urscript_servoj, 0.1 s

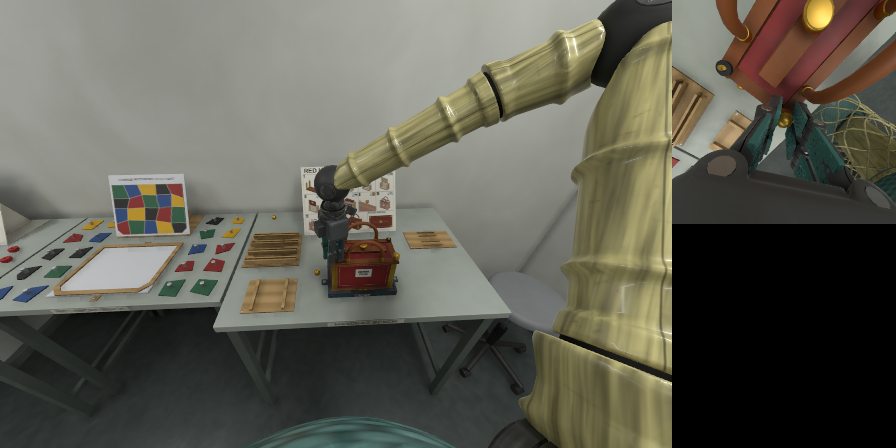R joints 142 32 36 123 -59 -55 139, 598 -141 180, 0 0 -100, -98 -20 0, 17. Torso joints 604. Base. Camera 135 -25 648, 78 -21 -60, -26 -97 0
servoj([2.4797, 0.5498, 0.6370, 2.1517, -1.0221, -0.9598, 2.4221])
rq_move(217)
set_torso([0.604])
set_base([0.000, 0.000, 0.0000])

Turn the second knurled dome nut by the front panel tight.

servoj([2.4297, 0.6115, 0.7093, 2.1544, -1.0795, -1.0204, 1.9924])
rq_move(182)
set_base([0.000, 0.000, 0.0001])
